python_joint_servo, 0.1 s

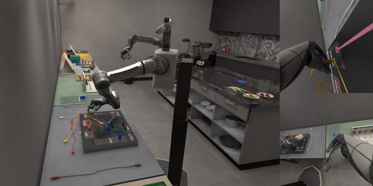R joints 18 102 -4 115 134 -67 27, 466 -373 404, -42 54 -73, 91 29 -31, 14, tips 16 29 122, 18 72 124, 7 47 81, -11 44 71. L joints 68 46 -120 114 -4 -91 77, 596 237 66, 42 68 -60, -87 49 -6, 0, tips 18 -41 122, 20 -64 123, 7 -49 67, -11 -47 59. Torso joints 846. Base. Camera -85 1652 759, 18 -93 -32, -98 -21 4
right.servo_j([0.317, 1.772, -0.074, 2.012, 2.333, -1.175, 0.470])
right.gripper.move(0.014)
right.move_thumb(0.016, 0.029, 0.122)
right.move_index(0.018, 0.072, 0.124)
right.move_middle(0.007, 0.047, 0.081)
right.move_ring(-0.011, 0.044, 0.071)
left.servo_j([1.195, 0.801, -2.102, 1.992, -0.064, -1.585, 1.338])
left.gripper.move(0.000)
left.move_thumb(0.018, -0.041, 0.122)
left.move_index(0.020, -0.064, 0.123)
left.move_middle(0.007, -0.049, 0.067)
left.move_ring(-0.011, -0.047, 0.059)
torso.move(0.846)
base.move(0.000, 0.000, 0.000)

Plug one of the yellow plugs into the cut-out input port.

right.servo_j([0.318, 1.772, -0.075, 2.012, 2.333, -1.176, 0.470])
right.move_index(0.017, 0.073, 0.124)
right.move_ring(-0.011, 0.043, 0.072)
left.servo_j([1.189, 0.796, -2.102, 1.984, -0.067, -1.583, 1.340])
left.move_thumb(0.020, -0.056, 0.116)
left.move_index(0.022, -0.049, 0.115)
